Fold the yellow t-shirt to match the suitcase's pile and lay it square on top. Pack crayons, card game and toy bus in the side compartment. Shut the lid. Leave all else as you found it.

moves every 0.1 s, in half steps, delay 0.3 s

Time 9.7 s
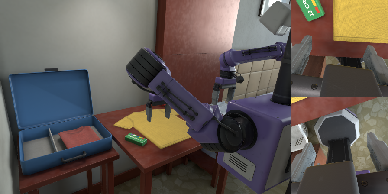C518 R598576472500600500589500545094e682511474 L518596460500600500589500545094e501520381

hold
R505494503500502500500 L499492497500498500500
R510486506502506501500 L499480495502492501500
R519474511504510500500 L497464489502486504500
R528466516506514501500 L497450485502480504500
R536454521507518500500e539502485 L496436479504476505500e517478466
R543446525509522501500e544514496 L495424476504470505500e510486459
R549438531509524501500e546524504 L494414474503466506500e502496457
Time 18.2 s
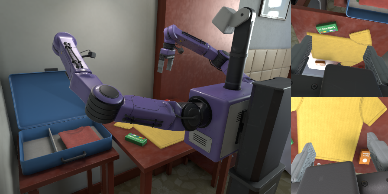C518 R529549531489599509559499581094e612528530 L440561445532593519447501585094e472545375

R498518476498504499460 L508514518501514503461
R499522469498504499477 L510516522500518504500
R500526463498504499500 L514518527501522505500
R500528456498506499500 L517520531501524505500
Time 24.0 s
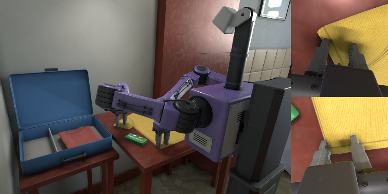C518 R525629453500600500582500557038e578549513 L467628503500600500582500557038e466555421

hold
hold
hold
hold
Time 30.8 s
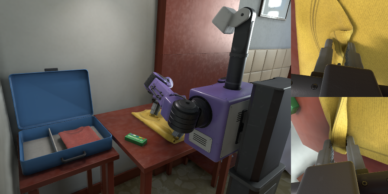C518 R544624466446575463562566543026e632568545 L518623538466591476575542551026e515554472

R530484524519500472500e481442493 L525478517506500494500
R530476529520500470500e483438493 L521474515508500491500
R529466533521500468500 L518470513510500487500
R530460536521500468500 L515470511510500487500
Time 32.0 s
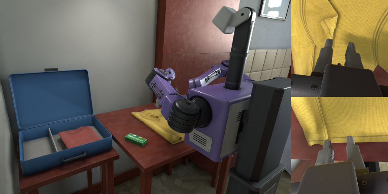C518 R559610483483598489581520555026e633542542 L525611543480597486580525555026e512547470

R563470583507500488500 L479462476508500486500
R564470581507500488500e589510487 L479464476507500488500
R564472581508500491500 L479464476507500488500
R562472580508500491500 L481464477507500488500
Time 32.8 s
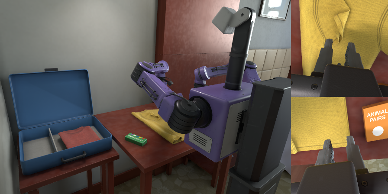C518 R578601508494600496582507556026e662544538 L520599536493600496582508557026e495539458

R531486541504500493500 L491482488504500493500
R525488533 L492486491
R516494521 L494490494
R507496511
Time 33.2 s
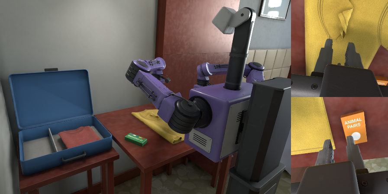C518 R585597517498600499582502557026e669545535 L517595533498600499582502557026e491538454

hold
hold
hold
hold
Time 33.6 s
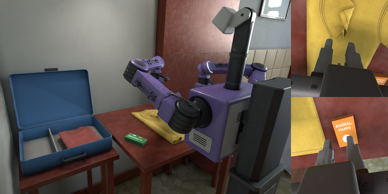C518 R588596521500600500582500557026e671545534 L516594532500600500582500557026e490537453

R494502510500500500512e494508506 L510502487500500500512
R486504520 L521504475e488498489
R476506533 L535506460e483494481
R470508540 L543506449
R463508552 L553508436
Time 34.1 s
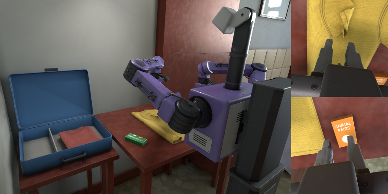C518 R588596521500600500582500557038e670546535 L517594532500600500582500557038e489537452

R457510563 L562510425e483482469
R450512570 L571512417
R447512576502500501500 L577514411
R443512578e447506520 L580514406e494476474
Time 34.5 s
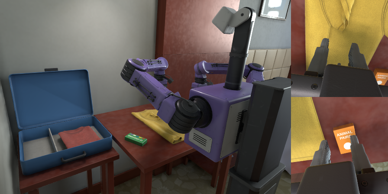C518 R583598528500600499582500557038e665546537 L524595524500600500582500557038e487534447

R443512578e445508519 L583514405e499478478
R443514578e442510520 L588516412e506482490
R442514580e440508516 L593522424e518482506
R444514581e438510515 L600528443e533484526
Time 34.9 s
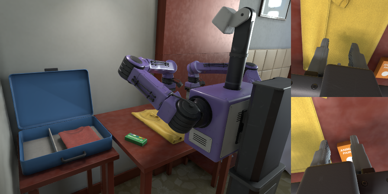C518 R574600540500600499582500557038e657546540 L536597510499600501582500557038e485531443

R444514581e437512512 L607534458e548488544
R447518576e438514511 L614538471e561492554
R451526569e441518510 L618540476e572496560
R460542553 L618542480e576500560
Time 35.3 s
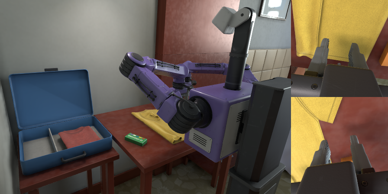C518 R565602552501600499582500557038e647547543 L551601498499600500582500557038e490528446

R471556539 L612544482e579504560
R484570523 L595552484e571512553
R493576512 L574562488e557520545
R498574503 L548568493e539528536
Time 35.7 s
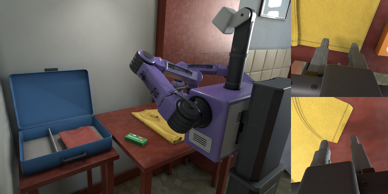C518 R558606563500600499582500557038e639551544 L569607494499600500582501557038e502527455

R497566501 L525568496
R498554499 L513560498
R498544499 L504552498
R500534500 L503540499
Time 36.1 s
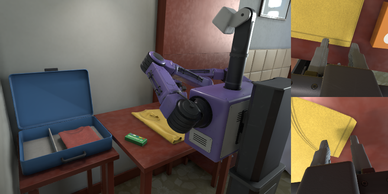C518 R556618565500600500582500557038e637556545 L581617493499600500582501557038e510531462

R500528500 L500534500
R500526500 L500528500
R500524500 L499526502e495518509
L500518500e496514507
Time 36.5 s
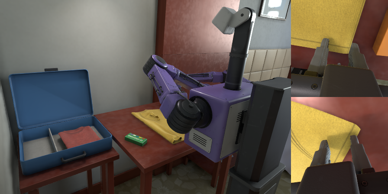C518 R556625565500600500582500557038e637559545 L582625492500600500582501557038e512534464

R500510500 L500510500e497510505
Le499502502
hold
hold
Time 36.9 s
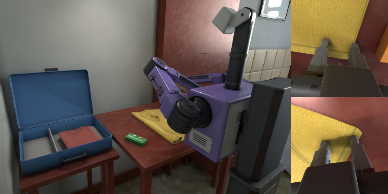C518 R556628565500600500582500557038e637559545 L582628492500600500582500557038e512536466

R496504495500500500490 L495504497500500500490
R492504493 L491502495
L491502495501500498497
R495504497498500499497
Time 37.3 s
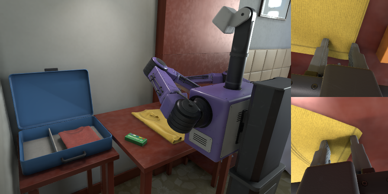C518 R556628565500600500582500557037e636559545 L581629492499600500582500557028e512536466

hold
hold
hold
hold
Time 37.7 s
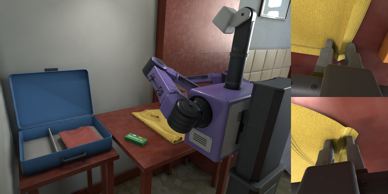C518 R555628564500600500582500557025e636559545 L581628492500600500582500557025e511535465

L498504499500500500503
hold
hold
R495504497500500500491e500508500 L495502497500500500490
R490502494 L491502495500500500490
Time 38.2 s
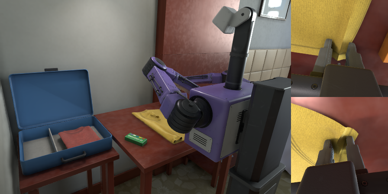C518 R555628564500600500582500557025e635559545 L581628492500600501582500557028e510535465

R490502494500500500497 L491502495500500500497
hold
hold
hold
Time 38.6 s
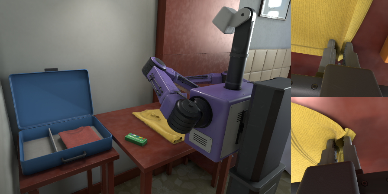C518 R554628564500600500582500557014e635560545 L580628491500600501583499557015e510535464

hold
hold
R501504498500500500503
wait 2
R500502500500500500497
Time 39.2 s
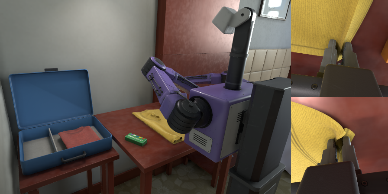C518 R554628564500600500582500557016e634560545 L580628491500600501583500556015e510535464

hold
R498502499500500500492 L498502499498500499493
R495502497500500500493 L495502497498500499493
R491502495 L491502495
